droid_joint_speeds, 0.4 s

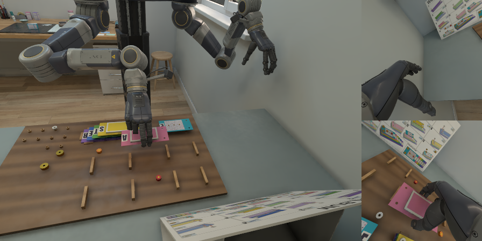R joints 40 72 -84 96 38 -84 69, 561 -168 890, 1 0 -100, 97 -25 1, 69, tips 15 5 124, 23 89 125, 6 89 125, -10 41 61, -22 40 55. L joints 48 58 -30 106 38 -111 13, 495 337 1033, 4 1 -100, -99 -10 -4, 96, tips 15 12 123, 21 -106 124, 4 -106 125, -13 -107 122, -28 -104 102. Torso joints 527. Base. Camera 1000 -305 1311, -67 41 -62, 47 88 8

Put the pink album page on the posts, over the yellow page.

[0.68, -0.11, -0.20, 0.79, -0.07, -0.15, 0.05, 0.44, 0.000, 0.000, 0.000, 0.000, 0.000, 0.000, 0.000, 0.000, 0.000, 0.000, 0.000, 0.000, 0.000, 0.000, 0.000, 0.00, 0.00, 0.00, 0.00, 0.00, 0.00, 0.00, 0.00, 0.000, 0.000, 0.000, 0.000, 0.000, 0.000, 0.000, 0.000, 0.000, 0.000, 0.000, 0.000, 0.000, 0.000, 0.000, -0.001, 0.000, 0.000, 0.000]
